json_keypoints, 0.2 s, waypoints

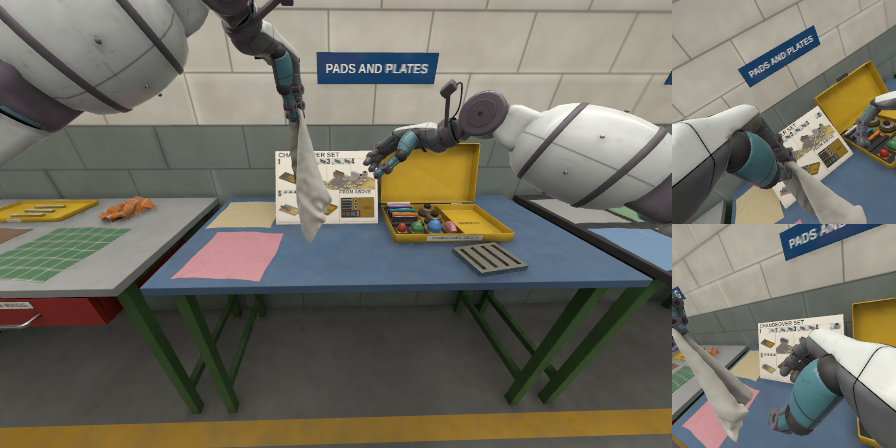R 853 -103 1146, -8 74 -67, 99 15 6, 56, tips 21 20 153, 30 96 155, 6 96 154. L 844 98 1277, 24 -13 -96, -95 18 -26, 0, tips 21 -51 153, 34 -62 155, 7 -60 154. Base. Camera 257 0 1301, 88 0 -48, 0 -100 0
{"right": {"points": [862.0, -192.3, 1226.4, 815.2, -109.2, 1144.3, 890.3, -97.4, 1148.7], "thumb": [21.5, 19.7, 153.5], "index": [30.0, 96.2, 154.5], "middle": [5.7, 96.2, 154.3]}, "left": {"points": [815.3, 114.0, 1392.5, 834.9, 99.9, 1274.5, 853.9, 96.4, 1279.8], "thumb": [20.7, -51.2, 153.4], "index": [34.2, -61.9, 154.9], "middle": [7.1, -60.2, 153.8]}, "base": [0.0, 0.0, 0.000]}

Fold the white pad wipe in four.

{"right": {"points": [860.9, -204.6, 1204.0, 814.1, -111.9, 1132.7, 889.8, -101.9, 1137.1], "thumb": [21.3, 19.2, 153.4], "index": [30.1, 96.3, 154.5], "middle": [5.6, 96.3, 154.5]}, "left": {"points": [815.5, 114.1, 1392.4, 835.1, 100.1, 1274.4, 854.1, 96.6, 1279.7], "thumb": [24.6, -79.5, 141.7], "index": [28.1, -42.9, 146.7], "middle": [7.1, -52.2, 149.8]}, "base": [0.1, 0.0, 0.000]}
